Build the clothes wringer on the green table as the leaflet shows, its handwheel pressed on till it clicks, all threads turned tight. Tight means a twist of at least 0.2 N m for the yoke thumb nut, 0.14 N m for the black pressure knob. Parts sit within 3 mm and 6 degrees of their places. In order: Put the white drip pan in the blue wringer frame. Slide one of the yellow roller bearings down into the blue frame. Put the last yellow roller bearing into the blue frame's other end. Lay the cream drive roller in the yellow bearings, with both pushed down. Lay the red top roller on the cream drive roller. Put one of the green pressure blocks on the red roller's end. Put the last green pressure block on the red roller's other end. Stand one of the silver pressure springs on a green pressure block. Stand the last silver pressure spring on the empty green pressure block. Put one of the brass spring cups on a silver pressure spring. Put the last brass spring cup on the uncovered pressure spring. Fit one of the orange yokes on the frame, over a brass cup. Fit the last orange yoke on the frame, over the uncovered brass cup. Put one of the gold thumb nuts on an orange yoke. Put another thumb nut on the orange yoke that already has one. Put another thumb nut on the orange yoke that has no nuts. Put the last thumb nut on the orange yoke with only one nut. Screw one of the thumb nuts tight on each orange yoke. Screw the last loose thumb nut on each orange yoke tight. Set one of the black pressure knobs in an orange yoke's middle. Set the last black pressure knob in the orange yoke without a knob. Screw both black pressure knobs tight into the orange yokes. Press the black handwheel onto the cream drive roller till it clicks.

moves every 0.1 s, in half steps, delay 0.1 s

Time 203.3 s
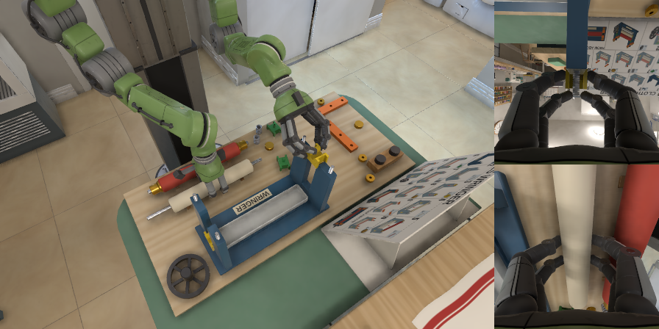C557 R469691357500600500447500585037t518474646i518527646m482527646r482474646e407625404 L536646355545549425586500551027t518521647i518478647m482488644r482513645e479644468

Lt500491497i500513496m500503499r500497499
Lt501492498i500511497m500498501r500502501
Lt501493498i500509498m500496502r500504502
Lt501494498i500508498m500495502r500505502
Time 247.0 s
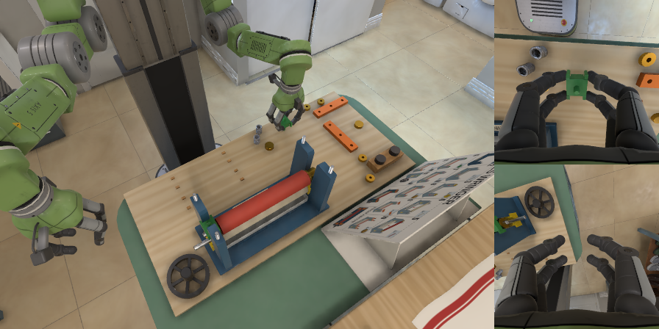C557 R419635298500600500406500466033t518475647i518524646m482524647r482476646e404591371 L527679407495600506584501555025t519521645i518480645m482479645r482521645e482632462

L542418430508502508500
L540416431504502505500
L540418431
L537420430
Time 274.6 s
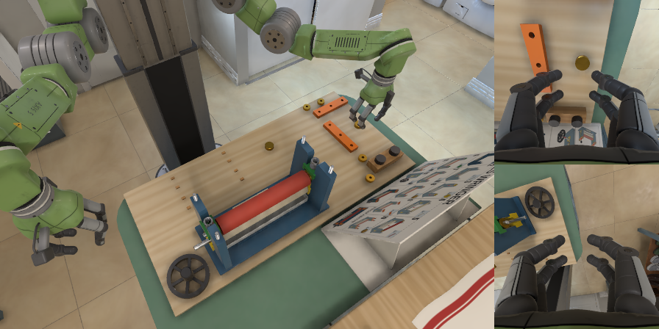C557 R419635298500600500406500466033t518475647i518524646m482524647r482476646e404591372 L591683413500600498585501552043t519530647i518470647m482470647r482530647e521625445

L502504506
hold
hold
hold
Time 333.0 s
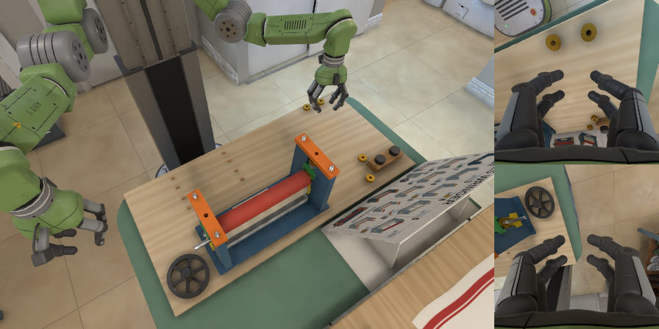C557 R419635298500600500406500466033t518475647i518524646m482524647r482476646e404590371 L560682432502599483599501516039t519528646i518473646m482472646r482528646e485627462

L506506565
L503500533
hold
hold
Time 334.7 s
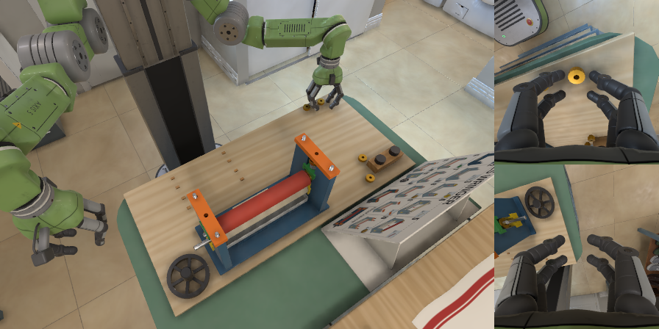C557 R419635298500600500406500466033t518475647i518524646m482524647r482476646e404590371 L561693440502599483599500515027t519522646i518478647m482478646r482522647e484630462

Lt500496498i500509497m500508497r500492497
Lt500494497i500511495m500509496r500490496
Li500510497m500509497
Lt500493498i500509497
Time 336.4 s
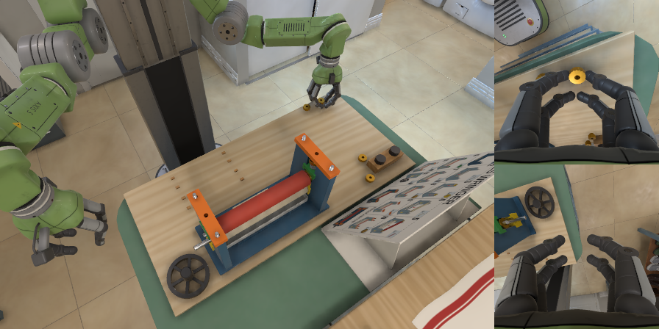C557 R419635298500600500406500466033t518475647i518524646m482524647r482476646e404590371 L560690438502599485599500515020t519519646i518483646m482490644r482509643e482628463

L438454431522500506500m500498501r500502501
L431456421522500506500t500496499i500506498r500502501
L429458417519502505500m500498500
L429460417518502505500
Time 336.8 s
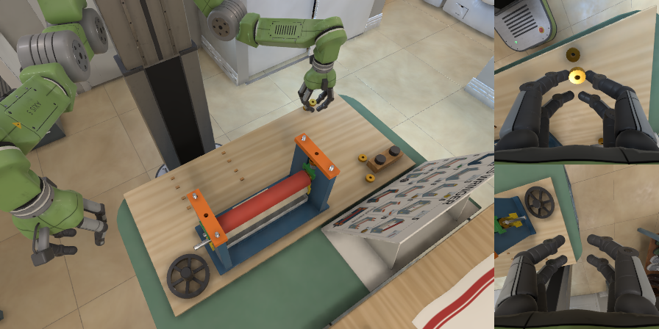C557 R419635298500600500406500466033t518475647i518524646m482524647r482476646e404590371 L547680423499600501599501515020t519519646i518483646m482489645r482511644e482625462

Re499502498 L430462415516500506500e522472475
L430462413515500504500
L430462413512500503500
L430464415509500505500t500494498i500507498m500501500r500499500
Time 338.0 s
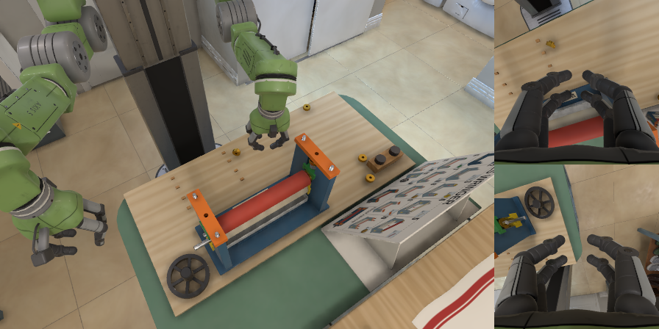C557 R419635298500600500406500466033t518475647i518524646m482524647r482476646e404591372 L506658369496598518599501515015t519516647i518484646m482484647r482515647e489610432

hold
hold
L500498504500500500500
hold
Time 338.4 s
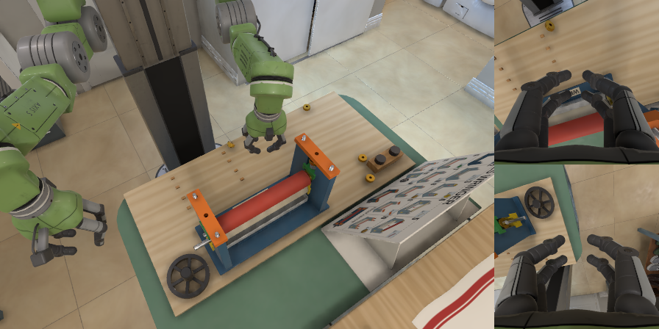C557 R419635298500600500406500466033t518475647i518524646m482524647r482476646e404591372 L506658369495598517599502515015t519516647i518484646m482484647r482516647e489610432

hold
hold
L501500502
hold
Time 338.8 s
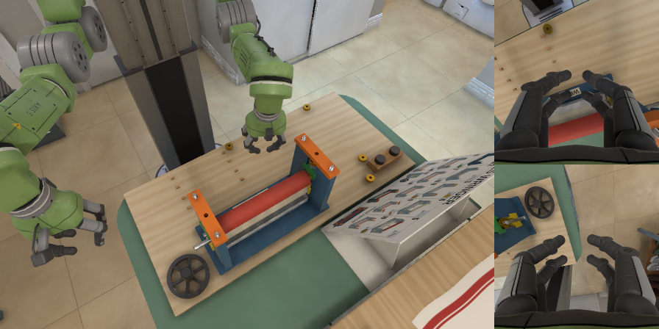C557 R419635298500600500406500466033t518475647i518524646m482524647r482476646e404591372 L505658369496598518599502515015t519516647i518484646m482484647r482516647e489610432

Lt500501500m500499500r500501500
L495498509t500506500i500494500m500494500r500506500
L488498514498502501500t500512500i500488500m500488500r500512500
L472514527496506500500i500489500e485512535
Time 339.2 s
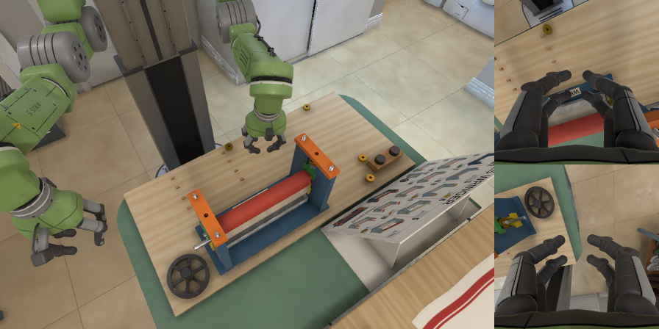C557 R419635298500600500406500466033t518475647i518524646m482524647r482476646e404591372 L505658370495598517599502515021t519519647i518482647m482482647r482518647e488610433

Re501498497 L453534542489508500500m500493500r500507500e477532562
L439554555482508499500
L433562562475510498500
L431566562470510496500
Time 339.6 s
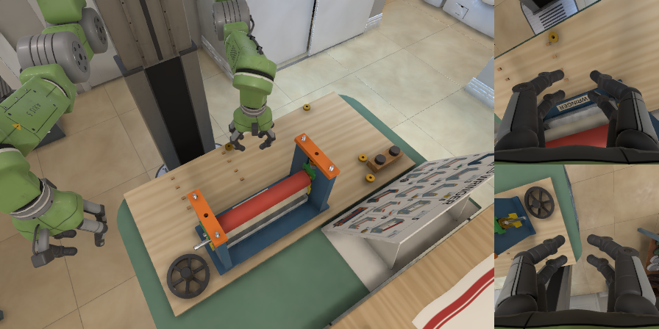C557 R418635298500600500406500466033t518475647i518524646m482524647r482476646e404590372 L494666378497600508600502509039t519528647i518473647m482473647r482527647e483621452

L432564560465508495500
L443548549471506497500
L457528536478506499500
L476514521
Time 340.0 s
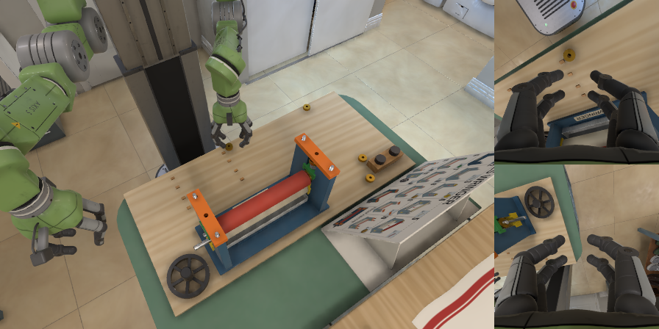C557 R418635298500600500406500466033t518475647i518524646m482524647r482476646e404590371 L481678389500599487600500503039t519528647i518472647m482473647r482527647e481631475

L491504508496500500500
L498500501498500501500
hold
hold
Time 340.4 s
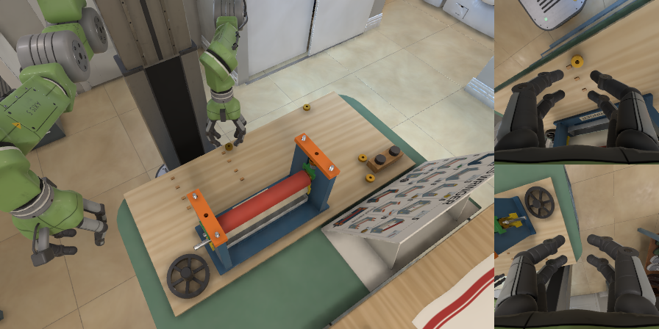C557 R419635298500600500406500466033t518475647i518524646m482524647r482476646e404590371 L479679391500599483600500502039t519528647i518472647m482473647r482527647e481631477

L502508504
L502520504
L501536502
L502544499
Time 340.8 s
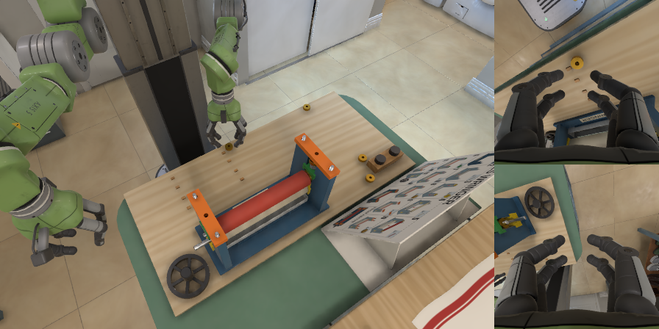C557 R419635298500600500406500466033t518475647i518524646m482524647r482476646e404590371 L479682391500599483600500502039t519528647i518472647m482473647r482527647e481632478

L500546500
L500540500
L500528504
L502516504500498500500t500496500i500503500m500503500r500497500
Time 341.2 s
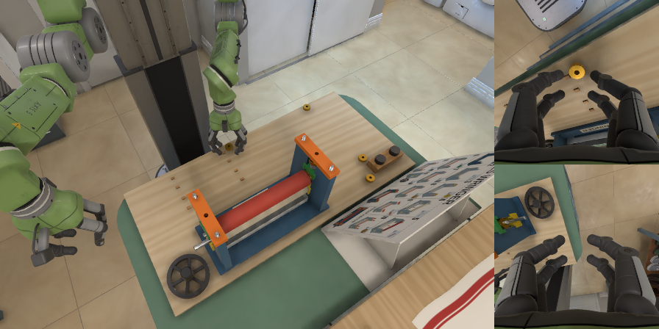C557 R419635298500600500406500466033t518475647i518524646m482524647r482476646e404590371 L479692390500599483600500502039t519528647i518472647m482473647r482527647e481634478

L501506502t500491500i500508500m500508500r500491500
Lt500496500i500503500m500502500r500498500
L499500503500502500500t500495498i500508498m500508498r500492498
Lt500491497i500513496m500513496r500487496
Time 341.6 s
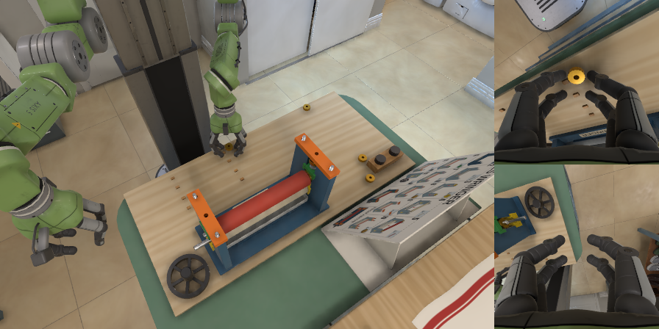C557 R419635298500600500406500466033t518475647i518524646m482524647r482476646e404590371 L480693390500599483600500502029t519522647i518477647m482477647r482522647e481634478

hold
hold
Lt500493498i500509498m500505499r500495499
Li500510498
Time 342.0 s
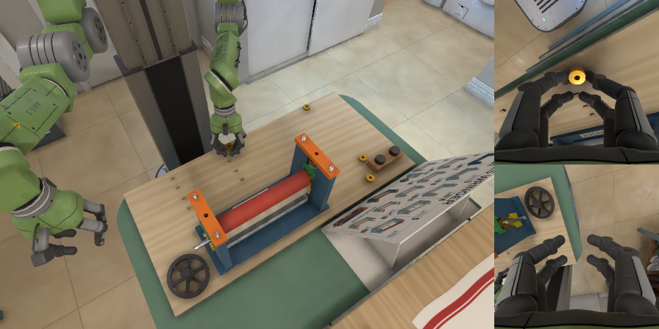C557 R419635298500600500406500466033t518475647i518524646m482524647r482476646e404590371 L479693390500599483600500502020t519518646i518482645m482490643r482510643e481634478

Lt500493498i500510497m500502500
Lt500493498i500511497m500502500r500498500
L501496502
L500488500
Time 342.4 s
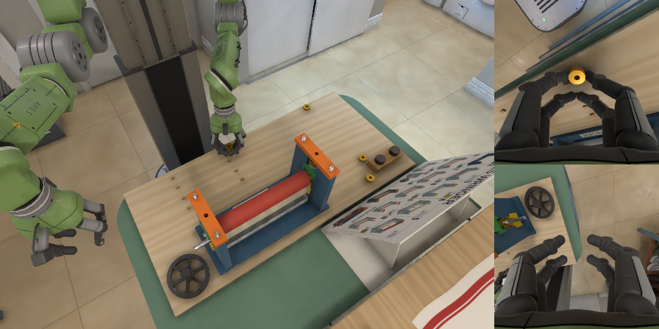C557 R419635298500600500406500466033t518475647i518524646m482524647r482476646e404590371 L479693390500599483600500502019t519518646i518482646m482492643r482508643e481634478

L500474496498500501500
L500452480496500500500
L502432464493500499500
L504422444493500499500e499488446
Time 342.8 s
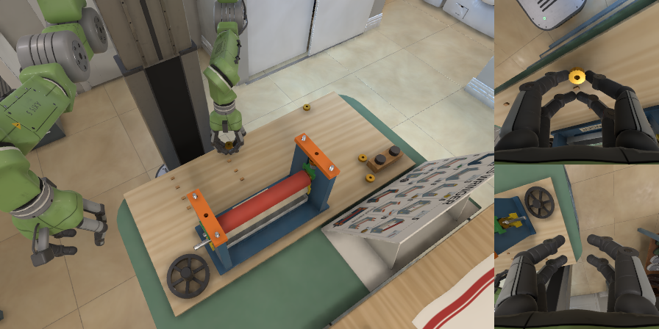C557 R419635298500600500406500466033t518475647i518524646m482524647r482476646e404590371 L480686387500598481600500502019t519518646i518483646m482492643r482507643e481633475

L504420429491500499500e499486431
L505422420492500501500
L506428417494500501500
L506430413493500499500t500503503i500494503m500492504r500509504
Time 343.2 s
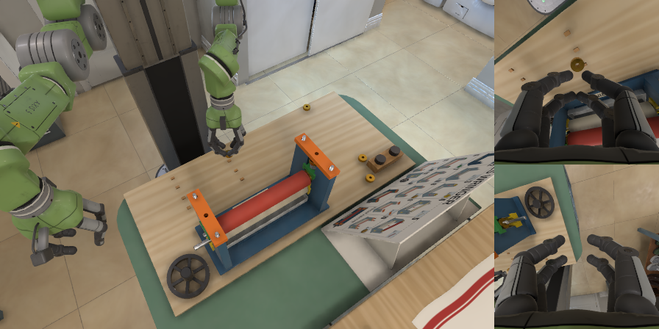C557 R419635298500600500406500466033t518475647i518524646m482524647r482476646e404590372 L481669372500597476600500502005t519512644i518491643m482492643r482507643e481630459

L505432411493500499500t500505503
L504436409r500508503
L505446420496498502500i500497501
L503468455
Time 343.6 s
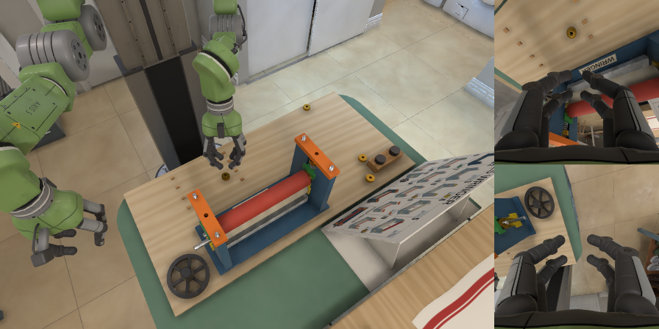C557 R419635298500600500406500466033t518475647i518524646m482524647r482476646e404590372 L482656352500596473600500502015t519516647i518484647m482485647r482515647e481624439

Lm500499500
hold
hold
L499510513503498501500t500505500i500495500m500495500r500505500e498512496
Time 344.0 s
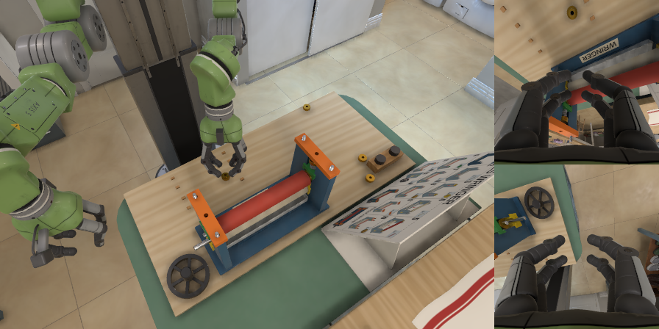C557 R418635298500600500406500466033t518475647i518524646m482524647r482476646e404590372 L482653348500596472600501503016t519516647i518484647m482484647r482516647e481624437

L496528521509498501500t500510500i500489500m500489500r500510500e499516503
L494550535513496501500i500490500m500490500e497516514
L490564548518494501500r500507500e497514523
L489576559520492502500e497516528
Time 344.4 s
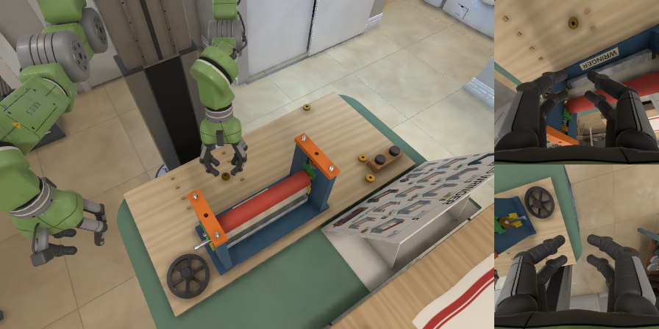C557 R419635298500600500406500466033t518475647i518524646m482524647r482476646e404590372 L481661354500598479600501505034t519525647i518475647m482475647r482524647e481627440

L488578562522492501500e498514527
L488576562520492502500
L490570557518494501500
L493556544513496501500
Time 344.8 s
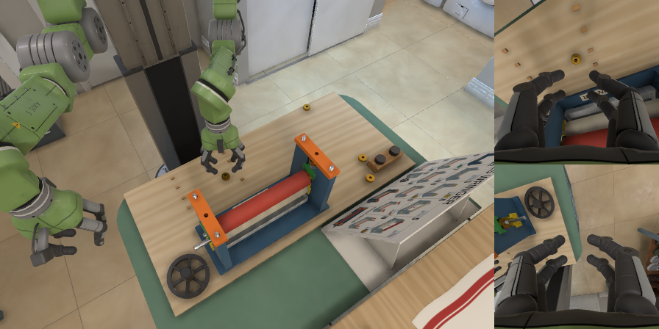C557 R418635298500600500406500466033t518475647i518524646m482524647r482476646e404590372 L478677367500600494599501511036t519526647i518474647m482474647r482527647e480631447

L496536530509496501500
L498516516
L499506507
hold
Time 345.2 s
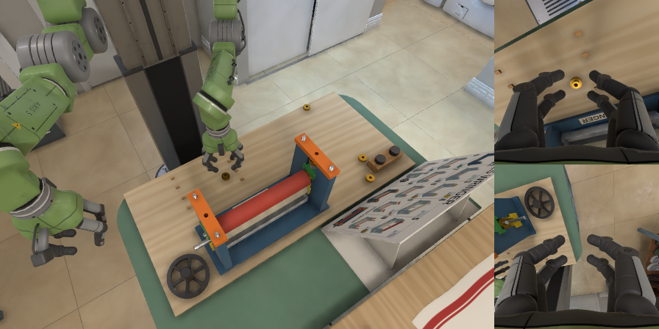C557 R419635298500600500406500466033t518475647i518524646m482524647r482476646e404590372 L477684372500600500599500513036t519526647i518474647m482474647r482527647e480632449

hold
L501510502
L500524500
L500536500
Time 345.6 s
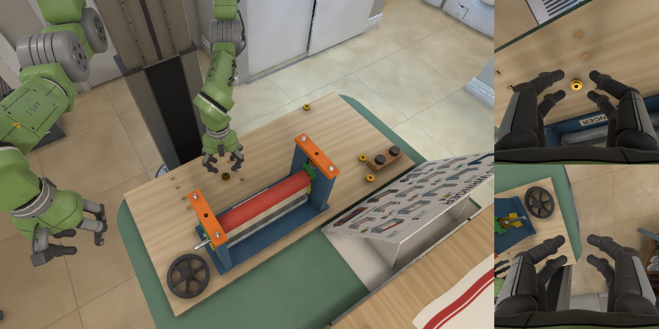C557 R418635298500600500406500466033t518475647i518524646m482524647r482476646e404590372 L477687372500600500599500513036t519526647i518474647m482474647r482527647e480633449

L500540500
L501532502500500500500
L500520504t500497500i500503500m500504500r500497500
L501508502t500494500i500505500m500506500r500491500
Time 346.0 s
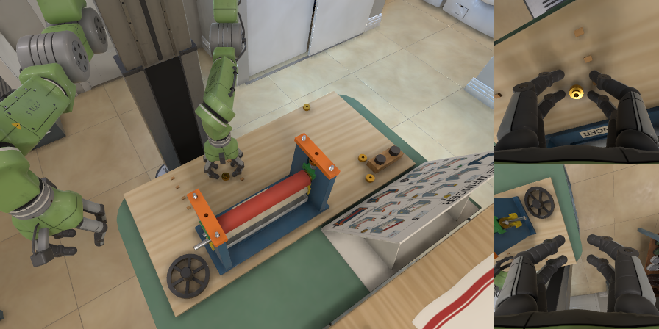C557 R419635298500600500406500466033t518475647i518524646m482524647r482476646e404590372 L477694371500600500599500513036t519526647i518474647m482474647r482526647e480635449

Li500505500r500494500
Lt500494500i500505500m500506500r500494500
Lt500495500i500505500m500506500r500493500
Li500505500m500505500
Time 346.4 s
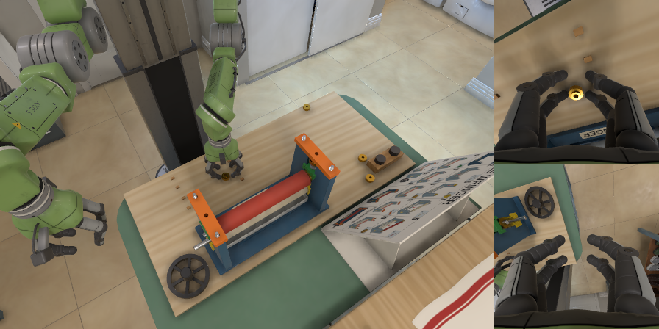C557 R419635298500600500406500466033t518475647i518524646m482524647r482476646e404590371 L477694371500600500599500513022t519518647i518480647m482480647r482522647e480635449

Lt500497499i500505499m500506498r500493498
Lt500493498i500510497m500511497r500487496
Lt500499500i500501500m500502500r500494499
Lt500501501m500501500r500494499
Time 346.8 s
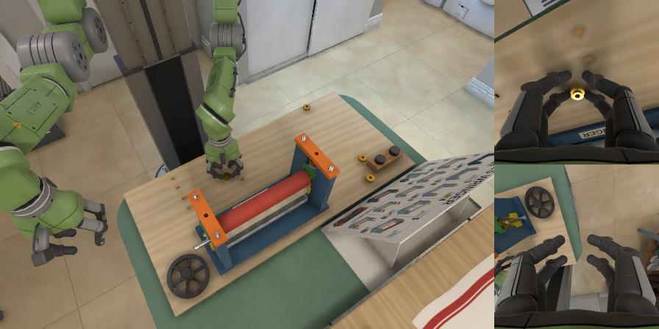C557 R419635298500600500406500466033t518475647i518524646m482524647r482476646e404590371 L477694371500600500599500513009t519513646i518487645m482484647r482520647e480635449

Lr500493499
hold
L499498503m500502499r500491498
L497488503r500491498
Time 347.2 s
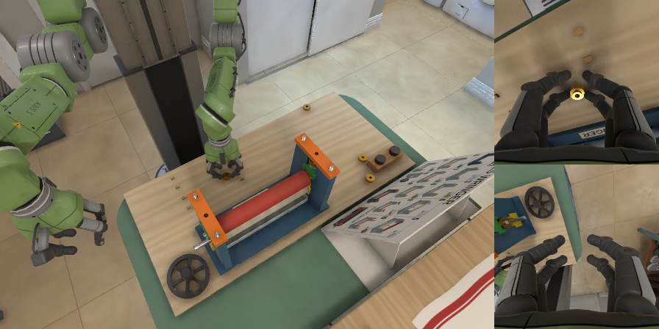C557 R419635298500600500406500466033t518475647i518524646m482524647r482476646e404590372 L477694371500600500599500513015t519516647i518484647m482482647r482519647e480635449

L504470505501506497500m500504499r500491498
L521448508504520485500
L539438516507534471500m500506499
L554452520513546460500m500507498r500493498
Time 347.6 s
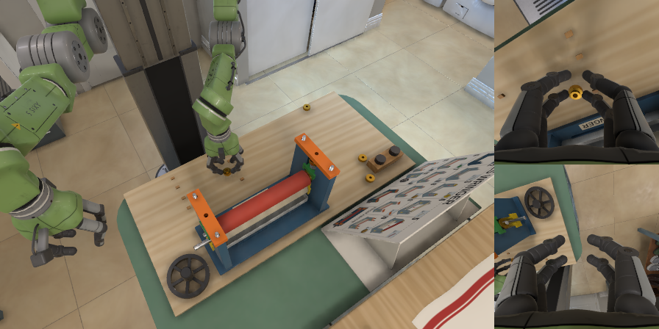C557 R418635298500600500406500466033t518475647i518524646m482524647r482476646e404590372 L482685373511599501599489500016t519516647i518484647m482480648r482516647e480631449

L565470524521554454500m500508498
L569484525529556451500m500509497
L569492525533554451500m500510497
L569498523538552451500r500493497
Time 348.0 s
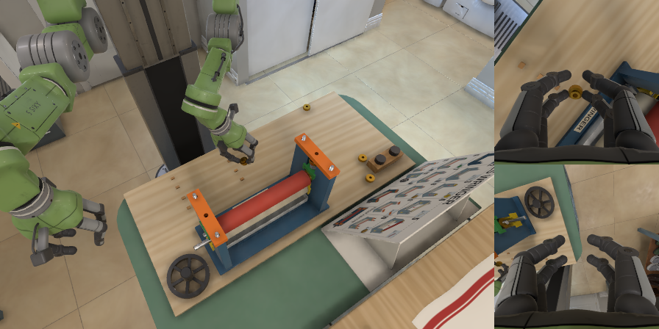C557 R418635298500600500406500466033t518475647i518524646m482524647r482476646e404590371 L497680377545589508583462458016t519516647i518484647m482480648r482517647e479627449

L569500525542550451500m500511497
L570504526547546453500m500511496r500492497
L570506526550542454500m500511496
L571508524555538455500m500511496
